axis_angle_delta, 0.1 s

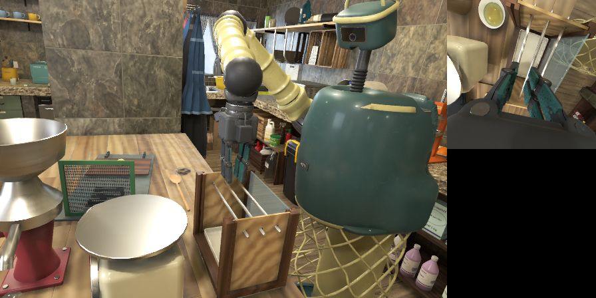R 551 240 276, 0 0 -100, -100 -10 0, 22. Base. Camera 744 831 557, -25 -91 -34, -97 24 8

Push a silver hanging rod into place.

position: 1.0 0.1 -2.8; rotation: 0.14 -0.99 -0.01 0.5
base: 0.0 0.0 0.0
